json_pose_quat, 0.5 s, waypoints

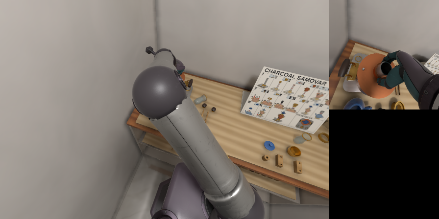R 565 348 247, 3 10 -99, 95 -32 -1, 47, tips 15 16 124, 24 78 125, 6 77 125, -10 43 56, -22 41 51. Base. Camera 6 180 858, 48 18 -86, 35 -94 0
{"arm": {"position": [0.565, 0.348, 0.247], "rotation": [0.034, -0.810, -0.584, -0.042], "gripper": 0.047, "thumb": [0.015, 0.016, 0.124], "index": [0.024, 0.078, 0.125], "middle": [0.006, 0.077, 0.125], "ring": [-0.010, 0.043, 0.056], "little": [-0.022, 0.041, 0.051]}, "base": [0.000, 0.000, 0.000]}

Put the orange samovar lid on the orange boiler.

{"arm": {"position": [0.565, 0.348, 0.242], "gripper": 0.035, "thumb": [0.015, 0.014, 0.124], "index": [0.024, 0.079, 0.125], "middle": [0.006, 0.078, 0.125], "little": [-0.021, 0.041, 0.051]}}
